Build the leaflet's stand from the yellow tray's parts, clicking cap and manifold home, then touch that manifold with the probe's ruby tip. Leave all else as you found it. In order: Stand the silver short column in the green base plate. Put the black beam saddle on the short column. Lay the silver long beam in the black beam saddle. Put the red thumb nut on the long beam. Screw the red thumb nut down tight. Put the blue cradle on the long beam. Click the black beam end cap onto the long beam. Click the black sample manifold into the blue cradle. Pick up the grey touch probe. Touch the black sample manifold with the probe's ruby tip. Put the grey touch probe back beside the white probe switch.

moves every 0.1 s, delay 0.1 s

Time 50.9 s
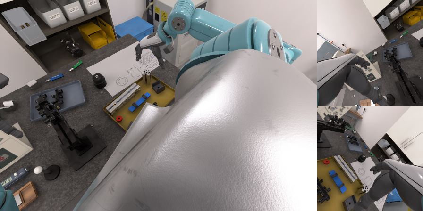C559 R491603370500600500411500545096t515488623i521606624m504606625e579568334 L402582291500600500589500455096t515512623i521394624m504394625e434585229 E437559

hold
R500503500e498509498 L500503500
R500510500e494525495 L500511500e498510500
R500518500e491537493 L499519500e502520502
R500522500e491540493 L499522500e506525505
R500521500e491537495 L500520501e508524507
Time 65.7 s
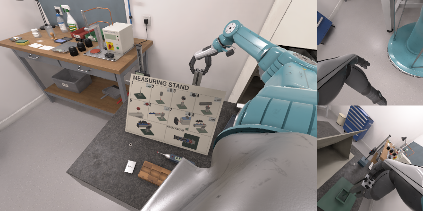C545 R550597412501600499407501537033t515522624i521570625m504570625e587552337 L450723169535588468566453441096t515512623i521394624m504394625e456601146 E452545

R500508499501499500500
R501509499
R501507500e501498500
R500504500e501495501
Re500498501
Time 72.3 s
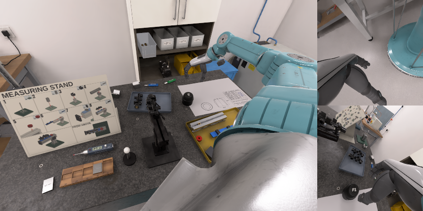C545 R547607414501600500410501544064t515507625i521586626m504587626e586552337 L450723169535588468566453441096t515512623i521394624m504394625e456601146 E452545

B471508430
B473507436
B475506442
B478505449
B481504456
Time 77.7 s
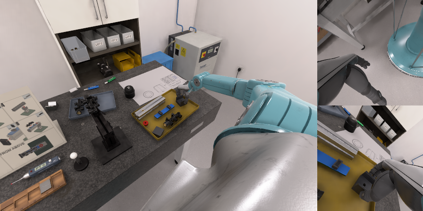C545 R535646416501600500451501587047t515515624i521577625m504577625e578571336 L450723169535588468566453441096t515512623i521394624m504394625e456601146 E452545

Rt501517498
hold
R500498500
R500491500
R500481500
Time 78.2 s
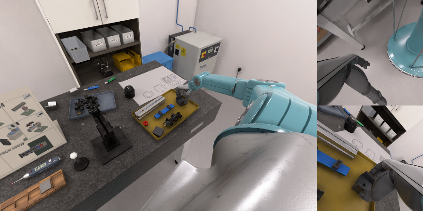C545 R535646416501600500451501587047t515515624i521576625m504577625e578571336 L450723169535588468566453441096t515512623i521394624m504394625e456601146 E452545

R500470500
R499462501500501501500
R496456502500506500500
R493452503500511500500
R491449504500513500500
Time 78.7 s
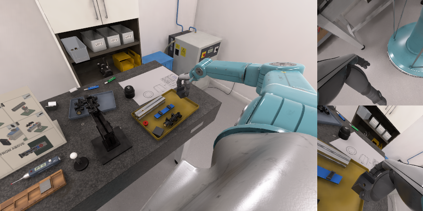C545 R534627416501600500456500590047t516515624i521576625m504577625e583558338 L450723169535588468566453441096t515512623i521394624m504394625e456601146 E452545

R490449504499512500500
R490451504499511500500
R491455504500511500500
R493464504500509500500
R495475503500506500500
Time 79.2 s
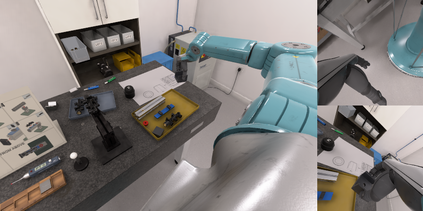C545 R529602419501600500476500597047t516515624i521576625m504577625e583546340 L450723169535588468566453441096t515512623i521394624m504394625e456601146 E452545

R498488501
R499496500
hold
hold
hold
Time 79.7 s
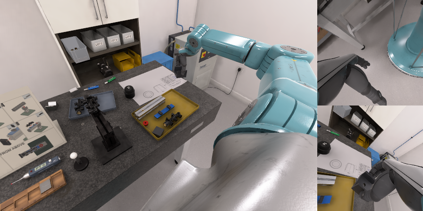C545 R528597419501600500480500598047t516515624i521576625m504577625e582548341 L450723169535588468566453441096t515512623i521394624m504394625e456601146 E452545

hold
Re500495501
Re500491501
Re500490501
R500500500e500491501
Re500491502
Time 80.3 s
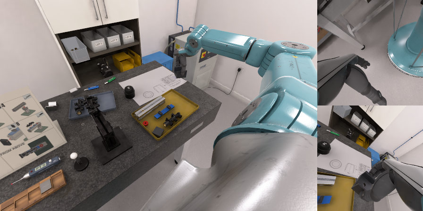C545 R528598419501600500480500598047t516515624i521576625m504577625e582546341 L450723169535588468566453441096t515512623i521394624m504394625e456602146 E452545

hold
hold
hold
hold
Re500497501
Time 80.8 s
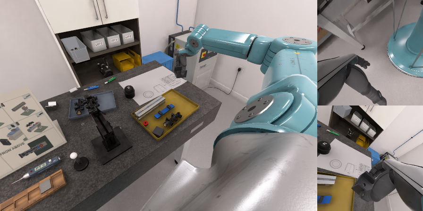C545 R528597419501600500480500598047t516515624i521576625m504577625e582543341 L450723169535588469566453441096t515512623i521394624m504394625e456601146 E452545

hold
hold
hold
hold
hold
B501500501
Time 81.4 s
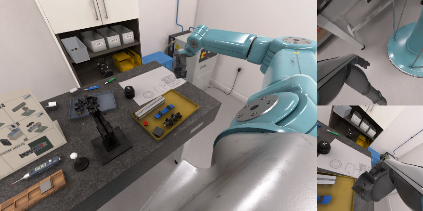C545 R528598419501600500480500598047t516515624i521576625m504577625e582543341 L450724169535588468566453441096t515512623i521394624m504394625e456602147 E452545

B506503508
R500500500 B514508519
B523514531
B531519542
B539524552
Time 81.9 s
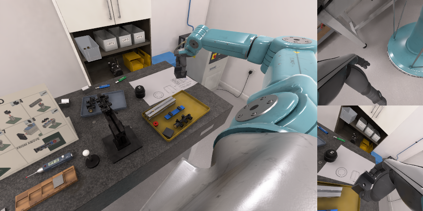C545 R528598419500600500480500598047t515515624i521576625m504577625e586543340 L449724169535588468566453441096t515512623i521394624m504394625e457602147 E452545

B544528561
B549531567
B552533572
B553535574
B553535575
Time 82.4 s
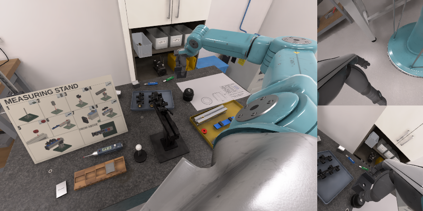C545 R528598419501600500480500598047t516515624i521576625m504577625e582543341 L450724169535588468566453441096t515512623i521394624m504394625e456602146 E452545

B552534573
B549532569
B545529563
B540525555
B533521546
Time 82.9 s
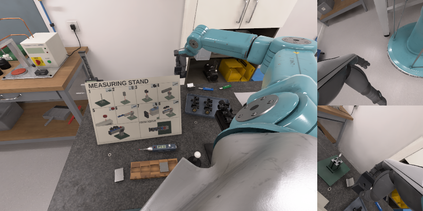C545 R528598419501600500480500598047t516515624i521576625m504577625e588543339 L450724169535588468566453441096t515512623i521394624m504394625e458602147 E452545

B526516535
B517510523
B508504511
hold
hold
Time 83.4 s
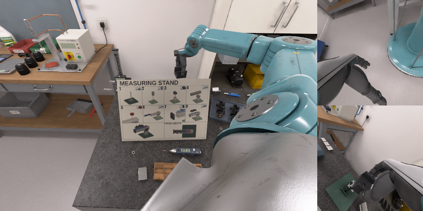C545 R528598419501600500480500598047t516515624i521576625m504577625e583543341 L450724169535588468566453441096t515512623i521394624m504394625e457602147 E452545

hold
hold
hold
hold
R498501508500503500500
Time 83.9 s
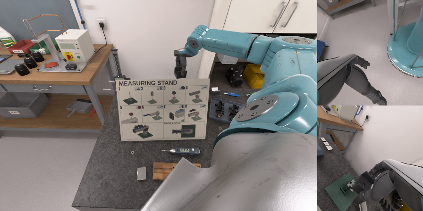C545 R528598419501600500480500598047t516515624i521576625m504577625e582543341 L450724169535588468566453441096t515512623i521394624m504394625e456602147 E452545

R495503516500507500500
R493511519500511500500
R494519518500513500500
R496520512500511500500
R498517505500507500500
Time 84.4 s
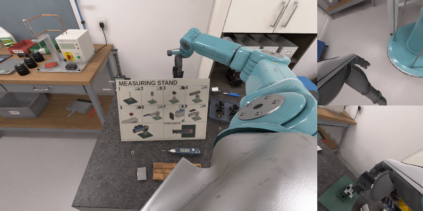C545 R526604427500600499496501600047t516515624i521576625m504577625e574553345 L450724169535588468566453441096t515512623i521394624m504394625e456602147 E452545

R500509501
hold
R500500500501501500500
hold
hold
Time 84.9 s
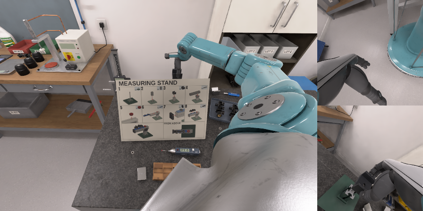C545 R526607428500600500501500600047t516515624i521576625m504577625e571556346 L450724169535588468566453441096t515512623i521394624m504394625e456602147 E452545

R500504499499499499500
R500508499
R500509499
R500508500
hold
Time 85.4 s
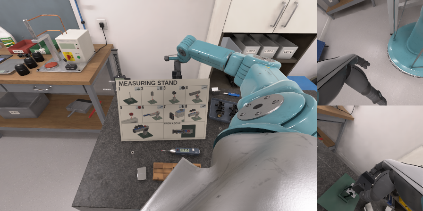C545 R526610427501600499500501600047t516515624i521576625m504577625e571557346 L450724169535588468566453441096t515512623i521394624m504394625e456602147 E452545

hold
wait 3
R501499499
hold
hold
hold
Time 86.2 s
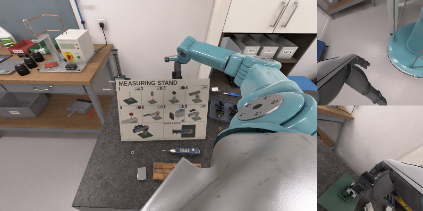C545 R526611427501600499500501600047t516515624i521576625m504577625e571557346 L450724169535588468566453441096t515512623i521394624m504394625e456602147 E452545

R500511500
R500521500
R500528500
R500528500
R500523500
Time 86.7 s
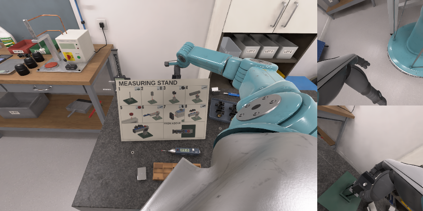C545 R526618427501600499500501600047t516515624i521576625m504577625e570560345 L450724169535588468566453441096t515512623i521394624m504394625e456602147 E452545

R500516500
R500512500
R500510500
R500506500
hold
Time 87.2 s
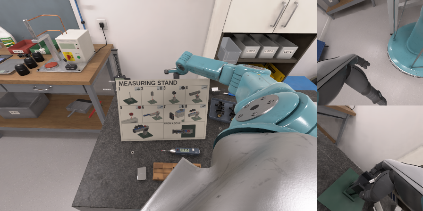C545 R526627427501600499500501600047t516515624i521576625m504577625e568564345 L450724169535588468566453441096t515512623i521394624m504394625e456602147 E452545

hold
R500500500t501513498i499492499m500495499
Rt500504500i500497500m500498500
Rt500499500i500501500m500501500
Rt500499500i500501500
Rt500498500i500502500m500502500
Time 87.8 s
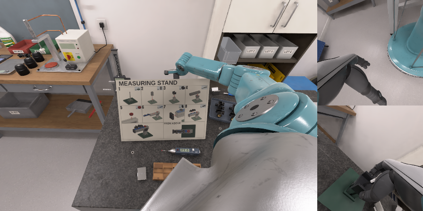C545 R526627427501600499500501600050t516513625i521578625m504578626e568564345 L450724169535588468566453441096t515512623i521394624m504394625e456602147 E452545

Rt500498500i500502500m500503500
Rt500495500i500506500m500507500
Rt500494500i500508500m500508500
Rt500496500
hold
R500498500
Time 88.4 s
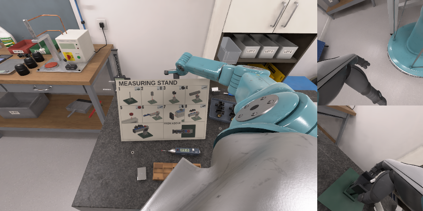C545 R526627427501600499500501600064t515507625i521586625m504586626e568564345 L450724169535588468566453441096t515512623i521394624m504394625e456602147 E452545

R500491500
R500481500
R500471500
R501464500499499500500t500503500i500497500m500497500
R504468500499494500500t500505500i500495500m500495500
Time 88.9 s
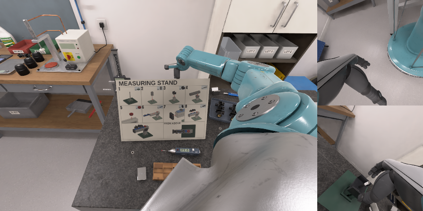C545 R526618427501600499500501600065t515507625i521586625m504587626e570561345 L450724169535588468566453441096t515512623i521394624m504394625e456602147 E452545

R508478500500489500500i500495500m500495500
R511492500500488500500t500504500i500495500m500495500
R511501500500491500500t500504500i500496500m500496500
R507503501500495500500
Rt500503500i500498500
